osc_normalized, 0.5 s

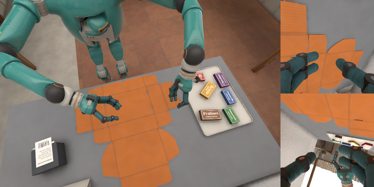R 685 23 204, 39 79 -48, -91 25 -34, 40, tips 0 -29 146, 12 28 147, -12 28 147. L 699 306 160, 40 -22 -89, 92 10 39, 30, tips 0 24 146, 12 -23 147, -12 -23 147. Base. Camera 862 90 753, -39 9 -92, 26 96 -1

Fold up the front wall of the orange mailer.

[0.069, -0.619, -0.225, -0.706, 0.058, -0.063, 0.36, 0.000, 0.000, 0.000, 0.000, 0.000, 0.000, 0.000, 0.000, 0.000, 0.000, 0.000, 0.000, 0.000, 0.000, 0.000, 0.53, 0.000, 0.000, 0.000, 0.000, 0.000, 0.000, 0.000, 0.000, 0.000, 0.000, 0.000, 0.000]
